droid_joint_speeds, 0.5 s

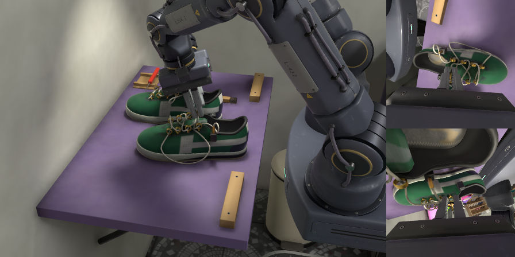R joints -12 38 -5 96 25 68 -101, 411 -31 109, -36 58 -73, -93 -23 27, 13. L joints -16 36 14 95 -14 71 -38, 397 32 120, -26 -9 -96, 93 24 -28, 5. Torso joints 472. Base. Camera 210 913 645, 18 -82 -54, -98 -22 0

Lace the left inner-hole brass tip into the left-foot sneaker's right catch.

[0.01, 0.02, 0.01, 0.03, 0.00, -0.05, -0.03, 0.88, 0.04, 0.03, 0.02, 0.05, 0.04, -0.16, -0.02, 1.00, 0.000, 0.000, 0.000, 0.000]
